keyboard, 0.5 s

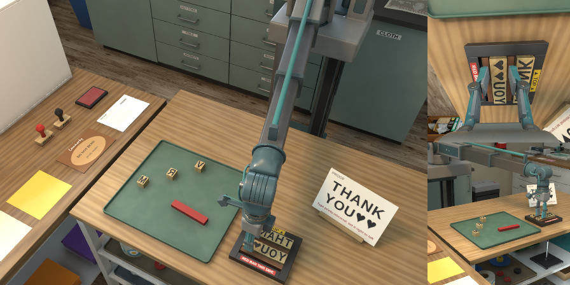R 102 948 523, 0 100 0, 47 0 88, 34. Camera 997, 0 73 68, 100 0 0

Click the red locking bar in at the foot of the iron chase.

> a89 r22 w57 k12 e3 l19
